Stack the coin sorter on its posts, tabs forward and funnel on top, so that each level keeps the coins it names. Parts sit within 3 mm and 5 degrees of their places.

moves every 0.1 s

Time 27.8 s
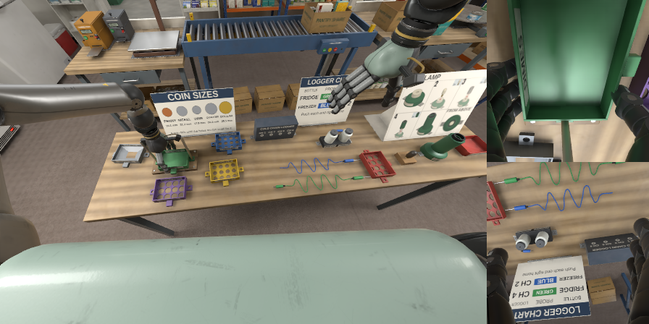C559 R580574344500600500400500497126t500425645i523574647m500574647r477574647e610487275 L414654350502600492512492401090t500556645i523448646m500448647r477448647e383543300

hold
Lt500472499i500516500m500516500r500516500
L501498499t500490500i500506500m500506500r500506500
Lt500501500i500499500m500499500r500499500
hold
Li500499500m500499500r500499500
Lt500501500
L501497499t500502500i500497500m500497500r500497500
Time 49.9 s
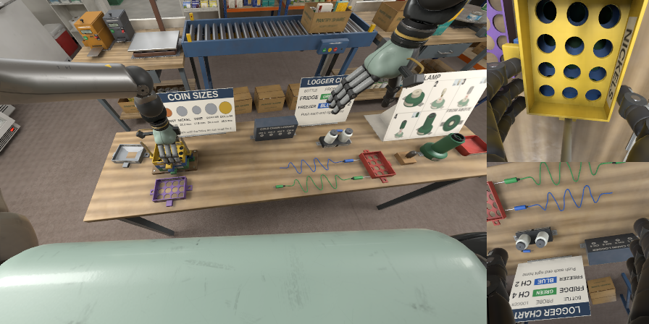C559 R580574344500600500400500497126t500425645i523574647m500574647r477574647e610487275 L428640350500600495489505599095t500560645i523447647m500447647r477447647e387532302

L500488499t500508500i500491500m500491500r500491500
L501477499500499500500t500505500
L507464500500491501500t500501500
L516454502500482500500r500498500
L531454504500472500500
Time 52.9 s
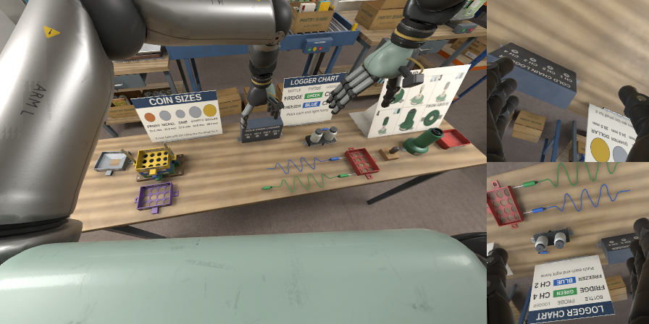C559 R581574344500600500400500497126t500425645i523574647m500574647r477574647e611487275 L514606363504600503415505448109t500565645i523438647m500438647r477438647e455518316

B514449460
B515445457
B516442454
B516441453
B516440452
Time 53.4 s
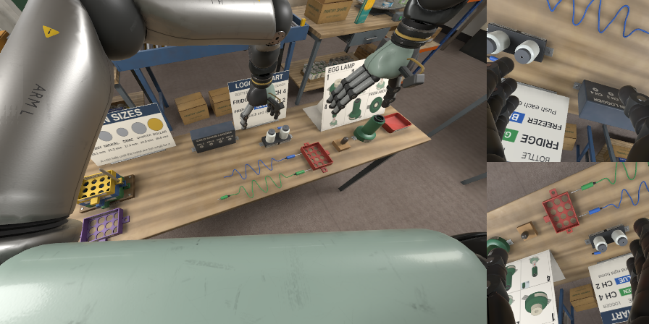C559 R580574344500600500400500497126t500425645i523574647m500574647r477574647e610487274 L514607363504600502415505448109t500565645i523438647m500438647r477438647e454518316

B515443455
B515446457
B514452461
B512459467
B510465473
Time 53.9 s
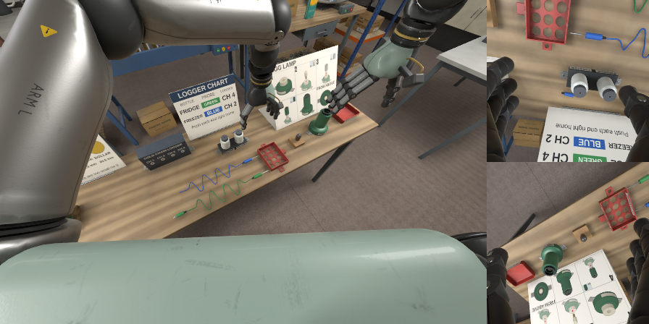C559 R579574344500600500400500497126t500425645i523574647m500574647r477574647e608487274 L513607362503600502415504448109t500565645i523438647m500438647r477438647e451518316

B508474480
B505485487
B502494494
hold
hold
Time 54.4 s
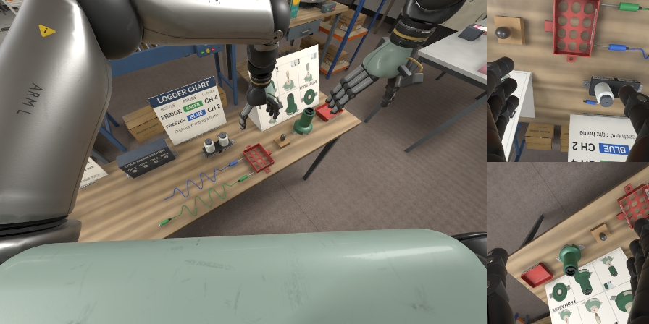C559 R579574344500600500400500497126t500425645i523574647m500574647r477574647e609487275 L513606363504600502415504448109t500565645i523438647m500438647r477438647e452518316

hold
hold
hold
hold
hold
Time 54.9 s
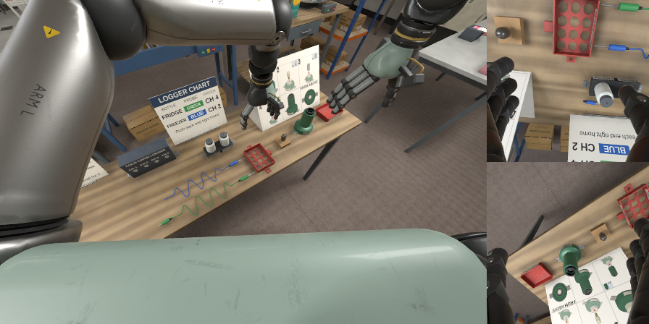C559 R580574344500600500400500497126t500425645i523574647m500574647r477574647e609487275 L514607363504600502415504448109t500565645i523438647m500438647r477438647e453518316

hold
L499508498
L501518498
L501529497
L500537497
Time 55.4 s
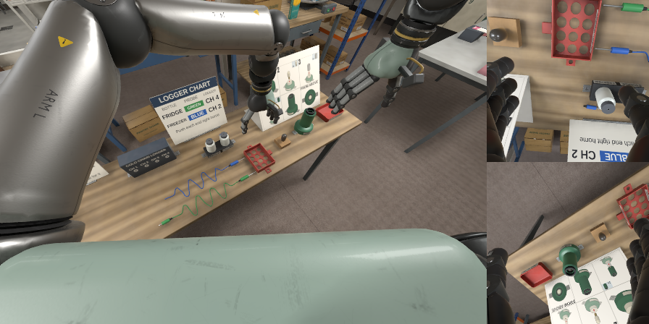C559 R580574344500600500400500497126t500425645i523574647m500574647r477574647e609487275 L514614362504600502415504448109t500565645i523438647m500438647r477438647e453523318

R499499499 L500545497
L500549497
L500546497e505527504
L499540498
L499529499
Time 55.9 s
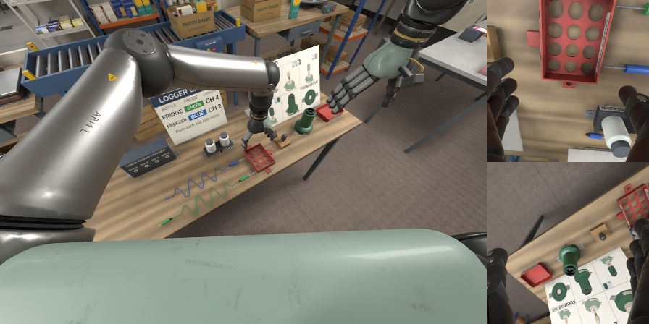C559 R580574344500600500400500497126t500425645i523574647m500574647r477574647e610487275 L515639362504600502415504447109t500565645i523438647m500438647r477438647e456538320

L499519498
L499509498501500499500
hold
hold
L499499499
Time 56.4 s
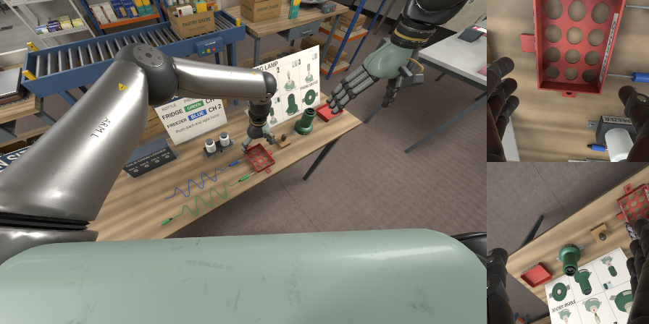C559 R580574344500600500400500497126t500425645i523574647m500574647r477574647e610487275 L515645362504600503415505447109t500565645i523438647m500438647r477438647e456542321

L499500499
L499507498
L499514497
L499520497500501500500
L499522498
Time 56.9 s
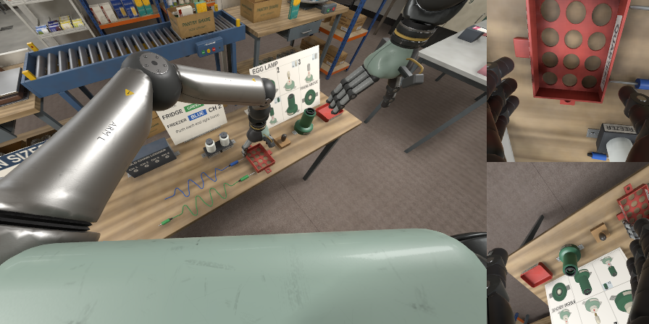C559 R580574344500600500400500497126t500425645i523574647m500574647r477574647e610487275 L515651361504600503415505448109t500565645i523438647m500438647r477438647e457546321

L499519498
L499513498
L499506498
L499501499
hold
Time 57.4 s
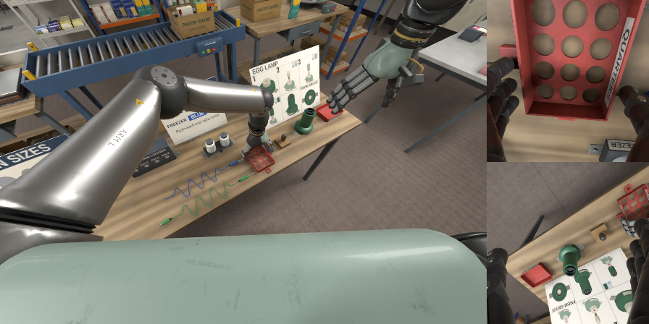C559 R580574344500600500400500497126t500425645i523574647m500574647r477574647e610487275 L515657361504600503415505448109t500565645i523438647m500438647r477438647e458550320

hold
Lt500497501i500501500m500501500r500501500
Lt500493501i500504500m500504500r500504500
Lt500494500
Li500504500m500504500r500505500
Li500505500m500504500r500505500
Lt500499500m500504500r500505500
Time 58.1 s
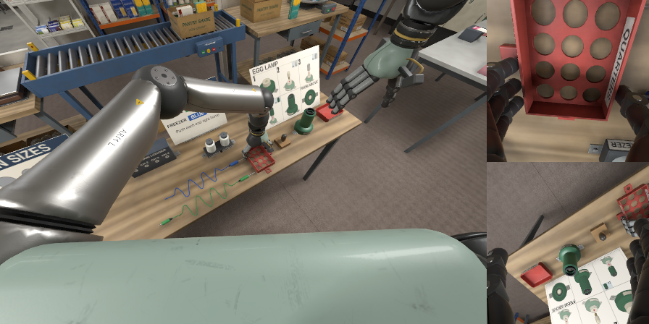C559 R580574344500600500400500497126t500425645i523574647m500574647r477574647e610487275 L515657361504600503415505448097t500559645i523444647m500444647r477444647e458550320

Lt500498500i500505500m500505500r500505500
Lt500497500i500505500m500505500r500505500
Lt500498500i500505500m500505500r500505500
Lt500499500i500501500m500501500r500501500
Lt500486501i500506500m500506500r500506500
Lt500471500i500512501m500512501r500512501
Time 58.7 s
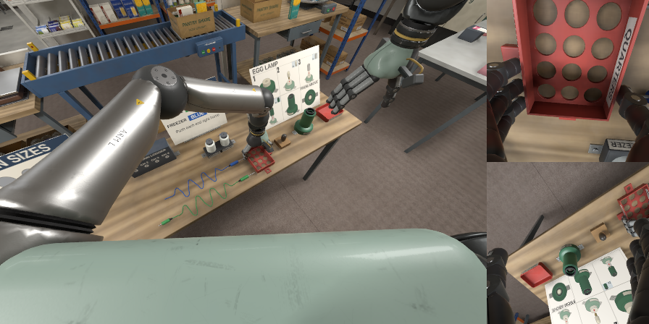C559 R580574344500600500400500497126t500425645i523574647m500574647r477574647e610487275 L515657361504600503415505448093t500558645i523448647m500448647r477448647e458550320

L499497499t500461497i500518500m500518500r500518500
L499489499i500519500m500518500r500519500
L499478499500501500500t500462495i500522499m500521499r500522499e499484501
L497466499500507500500e496474500
L494458498500516500500e494468499
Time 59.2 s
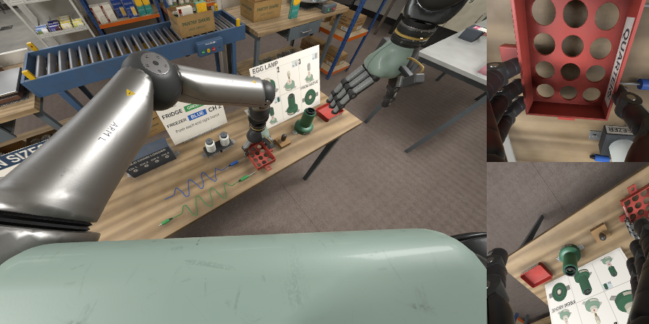C559 R580574344500600500400500497126t500425645i523574647m500574647r477574647e609487275 L514648361504600503412505452089t500555645i523448647m500448647r477448647e456543320

L489457498499527500500
L483461498499537500500
L479465498499541500500
L475467498499540500500
L471470497499540500500e484467492
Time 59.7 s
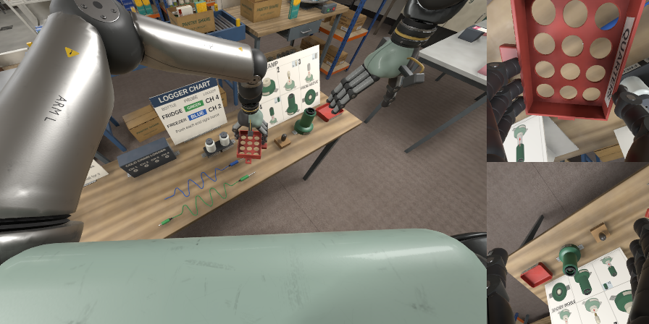C559 R580574344500600500400500497126t500425645i523574647m500574647r477574647e609487275 L505628360505600499401505516089t500555645i523448647m500448647r477448647e447523318

L469472497500541500500e485467490
L467475496500541500500e483473490
L465477496499541500500e479482492
L465479497499540501500e477489494
L464480497499540501500e477490494
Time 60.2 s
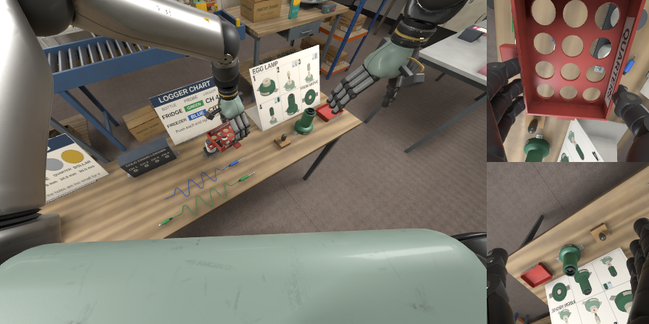C559 R580574344500600500400500497126t500425645i523574647m500574647r477574647e610487275 L487615359503600496442505581089t500555645i523448647m500448647r477448647e435510313

L463482496499539500500e476491493
L464484496500537500500e476493493
L470487496500527500500e480497495
L478490497500516501500e486501497
L488495498
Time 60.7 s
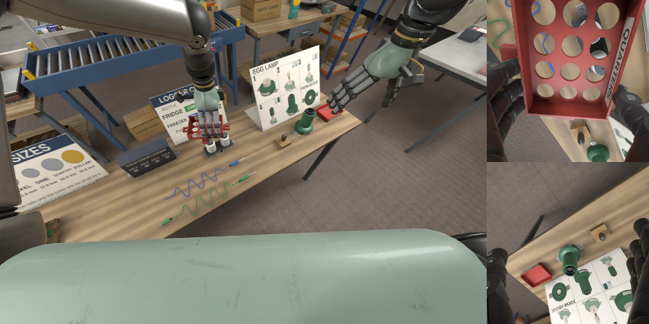C559 R580574344500600500400500497126t500425645i523574647m500574647r477574647e610488275 L471607358501600495495505600089t500555645i523448647m500448647r477448647e422506310

L496498498
L499499499499500500500
L500499499
hold
hold
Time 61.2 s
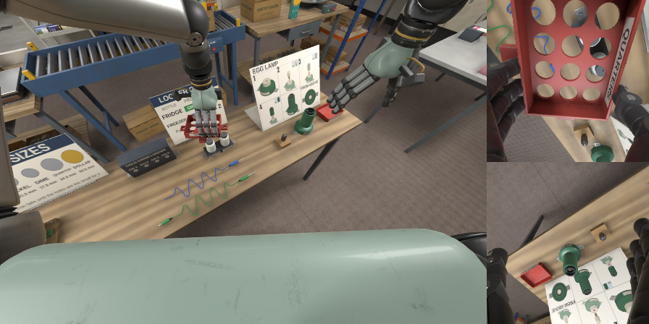C559 R580574344500600500400500497126t500425645i523574647m500574647r477574647e610487275 L470607357500600494497506600089t500555645i523448647m500448647r477448647e421506309

B499504503
B497512508
B494522514
B491530520
B489538525
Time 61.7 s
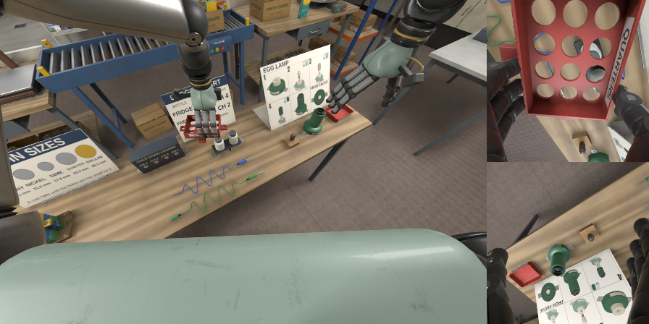C559 R579574344500600500400500497126t500425645i523574647m500574647r477574647e608487274 L469607357500600494496506600089t500555645i523448647m500448647r477448647e419506309

B487545530
B485550534
B483555537
B481559539
B480563542
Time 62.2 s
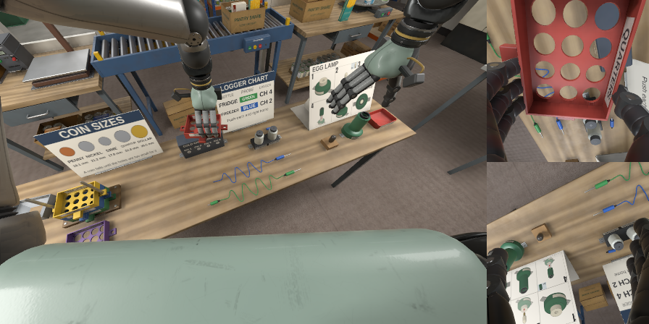C559 R580574344500600500400500497126t500425645i523574647m500574647r477574647e609487274 L469607357500600494496506600089t500555645i523448647m500448647r477448647e420506309

B480564544
B479565545
B479565545
B480564544
B481561541
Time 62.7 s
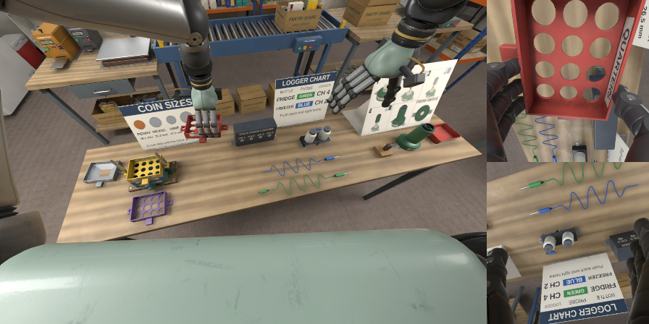C559 R580574344500600500400500497126t500425645i523574647m500574647r477574647e610487274 L470607357500600494496506600089t500555645i523448647m500448647r477448647e421506309

B483557538
B485552535
B486546531
B488539526
B491531521
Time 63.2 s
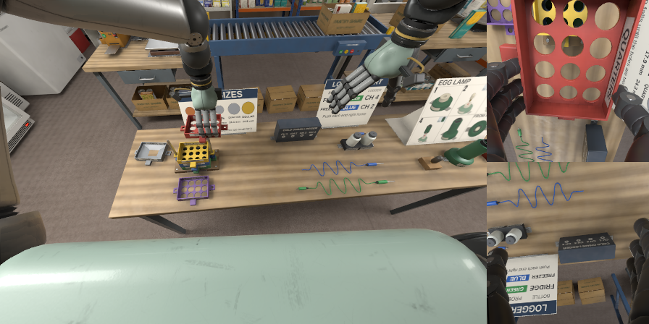C559 R581574344500600500400500497126t500425645i523574647m500574647r477574647e611487275 L470607357501600494496506600089t500555645i523448647m500448647r477448647e422506309

B493523516
B496515510
B498507505
hold
L502499499
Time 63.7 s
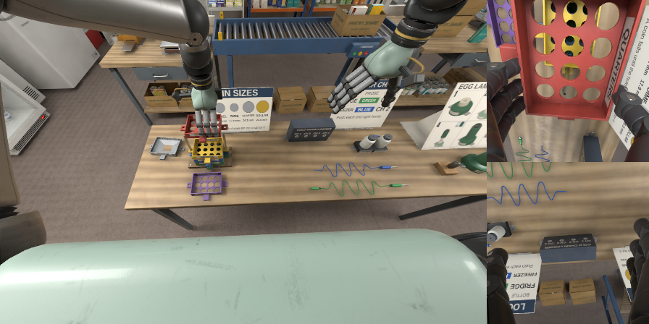C559 R581574344500600500400500497126t500425645i523574647m500574647r477574647e610487275 L470607358501600494496506600089t500555645i523448647m500448647r477448647e422506309

hold
hold
hold
hold
hold
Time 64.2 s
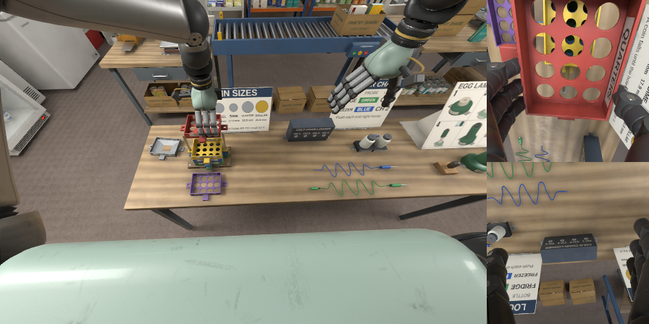C559 R580574344500600500400500497126t500425645i523574647m500574647r477574647e610487275 L470607357500600494496506600089t500555645i523448647m500448647r477448647e421506309

hold
L496505496501500500500
L492510494502500499500
L491512494
L494512496
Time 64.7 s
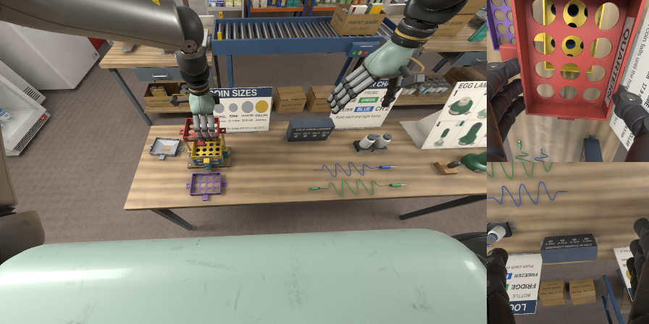C559 R580574344500600500400500497126t500425645i523574647m500574647r477574647e610487275 L467611356501600496497504600089t500555645i523448647m500448647r477448647e417508309

L497512498
L499513498
L500521499501500500500
L500530499
L499537498e499530512
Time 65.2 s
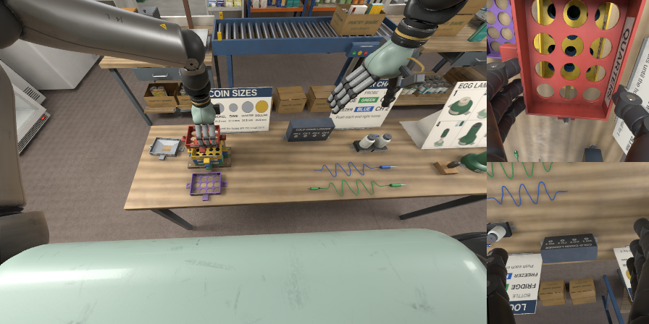C559 R580574344500600500400500497126t500425645i523574647m500574647r477574647e610487275 L467622356501600497496503600089t500555645i523448647m500448647r477448647e417514312

L499537498e499532512
L499526499
L500511499
hold
hold
